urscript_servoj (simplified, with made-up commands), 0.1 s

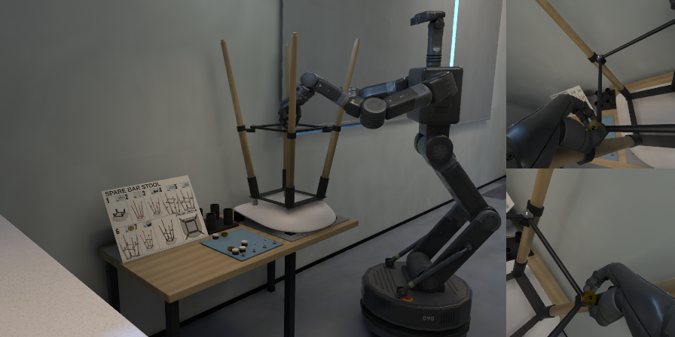R joints 75 20 -55 67 32 -87 51, 665 -176 1046, 0 -3 -100, 95 -31 1, 16, tips 0 32 122, 25 59 125, 7 66 125, -10 40 59, -21 40 54. L joints 69 25 -46 77 44 -83 21, 633 170 1046, -1 4 -100, -98 20 2, 11, tips 32 -35 122, 24 -64 125, 5 -60 123, -9 -40 60, -21 -40 54. Torso joints 344. Base. Camera 554 2114 1266, 12 -97 -21, -99 -13 0
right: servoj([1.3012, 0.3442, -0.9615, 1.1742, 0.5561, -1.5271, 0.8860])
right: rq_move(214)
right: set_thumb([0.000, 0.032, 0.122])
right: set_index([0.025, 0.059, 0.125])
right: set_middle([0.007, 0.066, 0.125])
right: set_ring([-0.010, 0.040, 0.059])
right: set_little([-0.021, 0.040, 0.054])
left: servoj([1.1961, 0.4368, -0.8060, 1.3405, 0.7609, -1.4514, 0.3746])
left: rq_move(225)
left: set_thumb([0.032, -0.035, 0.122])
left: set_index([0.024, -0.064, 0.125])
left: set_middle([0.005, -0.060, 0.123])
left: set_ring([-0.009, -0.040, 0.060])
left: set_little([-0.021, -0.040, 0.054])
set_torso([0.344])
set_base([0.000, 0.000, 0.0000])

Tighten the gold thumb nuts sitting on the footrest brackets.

right: servoj([1.3185, 0.3214, -0.9838, 1.1551, 0.5223, -1.5758, 0.9722])
right: set_thumb([0.004, 0.030, 0.123])
right: set_index([0.025, 0.060, 0.125])
right: set_middle([0.006, 0.067, 0.125])
right: set_ring([-0.010, 0.040, 0.061])
right: set_little([-0.021, 0.040, 0.055])
left: servoj([1.1940, 0.4478, -0.7930, 1.3327, 0.8261, -1.4200, 0.2686])
left: rq_move(216)
left: set_thumb([0.025, -0.031, 0.123])
left: set_index([0.023, -0.066, 0.125])
left: set_middle([0.006, -0.063, 0.124])
left: set_ring([-0.009, -0.040, 0.061])
left: set_little([-0.021, -0.040, 0.056])
set_base([0.000, 0.000, -0.0010])
